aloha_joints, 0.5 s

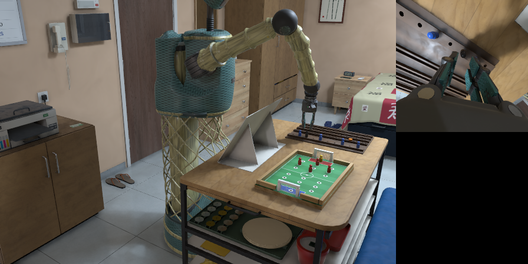R joints 120 11 39 110 113 42 162, 650 13 86, 0 0 -100, -100 -5 0, 28. Torso joints 725. Base. Camera 827 -1996 749, -37 86 -34, 92 39 -1
[2.096, 0.185, 0.675, 1.914, 1.970, 0.731, 2.824, 0.25, 0.725, 0.000, 0.000, 0.000]

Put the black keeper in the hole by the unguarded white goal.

[2.050, 0.164, 0.648, 1.893, 1.929, 0.692, 2.847, 0.25, 0.725, 0.000, 0.000, 0.000]
